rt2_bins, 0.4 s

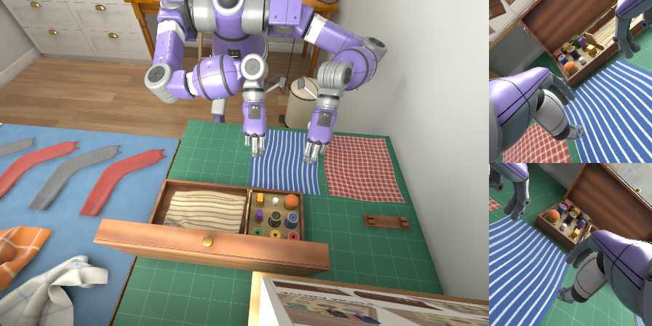R 515 136 837, 4 0 -100, 100 7 4, 48, tips 15 15 125, 23 78 125, 6 78 125, -10 41 66. L 523 294 837, 4 0 -100, -99 14 -4, 48, tips 15 -15 124, 24 -79 125, 6 -78 125, -10 -40 66. Base. Camera 978 147 1379, -58 -7 -81, -11 99 0

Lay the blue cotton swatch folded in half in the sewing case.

0 113 139 97 127 131 127 128 128 128 128 128 128 128 128 128 128 128 128 128 114 139 97 128 132 128 127 128 128 128 128 128 128 128 128 128 128 128 128 128 128 128
